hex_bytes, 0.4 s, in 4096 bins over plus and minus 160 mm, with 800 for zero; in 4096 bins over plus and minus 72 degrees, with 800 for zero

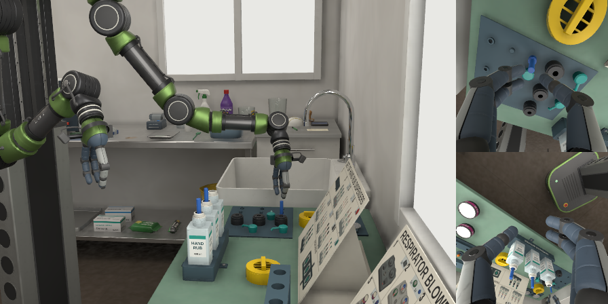R -330 310 1179, 0 100 0, -58 0 82, 41, tips 0 -30 145, 12 29 147, -12 28 146. L 177 487 1636, -1 100 5, 19 5 -98, 21, tips 0 19 146, 12 -18 146, -12 -19 146. Base. Camera 592, 0 20 98, 100 2 0

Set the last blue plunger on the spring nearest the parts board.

800800800800800800AC18008008008008008008008008007FF82E9F280480D80EE298007DD7F580080E7FA800800800800800800
